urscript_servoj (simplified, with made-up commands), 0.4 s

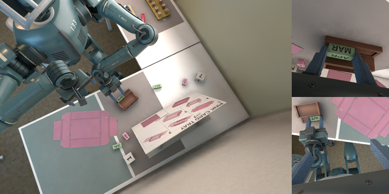R joints 123 38 -89 115 -57 97 -100, 333 -115 323, 0 0 -100, 0 -100 0, 110. L joints 92 8 -121 123 40 -82 -57, 376 2 33, 60 -5 -80, 10 100 1, 48. Torso joints 345. Base. Camera 657 -105 1038, -16 20 -97, 75 66 1
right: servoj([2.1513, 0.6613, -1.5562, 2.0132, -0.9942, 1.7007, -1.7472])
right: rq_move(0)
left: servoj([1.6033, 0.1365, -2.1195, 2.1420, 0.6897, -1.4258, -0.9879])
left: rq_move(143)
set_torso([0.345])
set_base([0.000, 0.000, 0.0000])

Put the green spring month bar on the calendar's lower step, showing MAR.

left: servoj([1.6017, 0.1424, -2.1191, 2.1417, 0.6887, -1.4164, -0.9892])
left: rq_move(119)
